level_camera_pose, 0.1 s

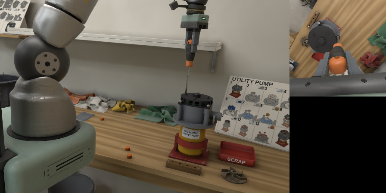R 175 47 929, -1 100 0, -38 0 93, 31. Base. Camera 448, 2 25 97, 100 -7 0
R544512482499600500462500593031 B500500500

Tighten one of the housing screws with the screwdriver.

R544512482499600500463500593022
